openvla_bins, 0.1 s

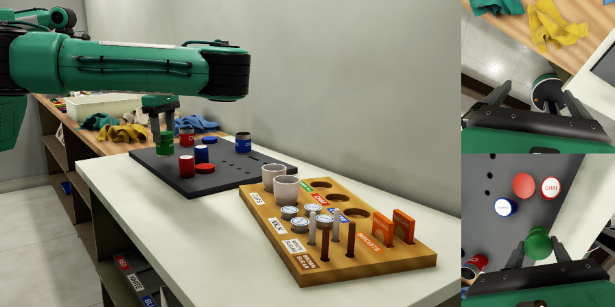R -188 -49 1146, 4 96 28, -46 27 -85, 54. L -561 -258 1427, 2 96 28, 79 15 -60, 110. Base. Camera 378, -2 -96 -28

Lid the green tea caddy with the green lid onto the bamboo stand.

141 123 120 128 128 128 103 128 128 128 128 128 128 255 128 128 128
